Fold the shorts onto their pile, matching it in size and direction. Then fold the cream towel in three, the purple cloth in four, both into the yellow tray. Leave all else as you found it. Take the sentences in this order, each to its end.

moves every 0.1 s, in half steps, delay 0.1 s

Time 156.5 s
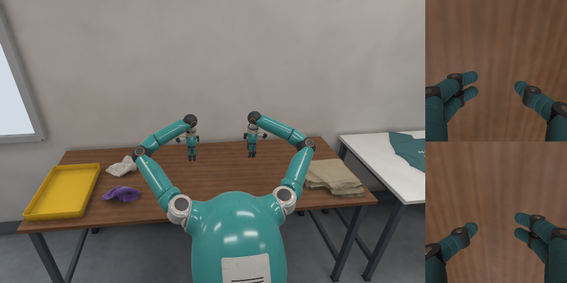C531 R548716578499599513509513401050t500466645i512533647m488533647e613685542 L466717570499599514491486599049t500534645i512467646m488468646e411681519

B502541499
B501541500
B501541500
B502541499
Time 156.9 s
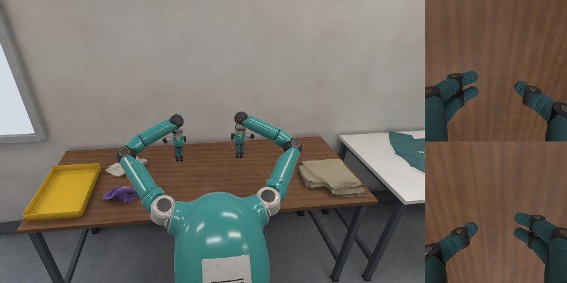C531 R531717577499599513508513401050t500466645i512533647m488533647e596685540 L449717569499599514492486599049t500534645i512467646m488468646e393681518

B502540499
B502539500
B502539500
B502539499
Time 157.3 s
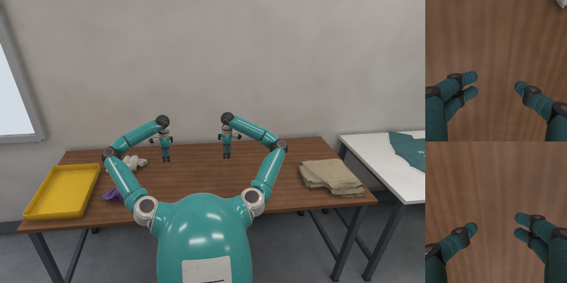C531 R513717575499599513508513401050t500466645i512533647m488533647e578685539 L431717568499599514492486599049t500534645i512467646m488468646e375681517

B501538499
B501538500
B502538500
B502537499
